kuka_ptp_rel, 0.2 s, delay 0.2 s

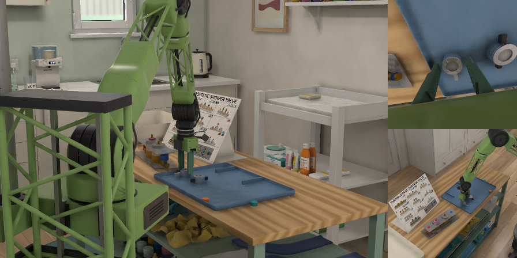R joints -6 51 107 0 21 43, 834 79 26, 0 0 -100, -61 -79 0, 54. Torso joints 725. Base. Camera -1147 -697 628, 92 34 -20, 35 -94 0

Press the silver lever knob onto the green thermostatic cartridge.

PTP_REL {A1 -0.02, A2 0.22, A3 -0.11, A4 0.01, A5 -0.08, A6 0.01}
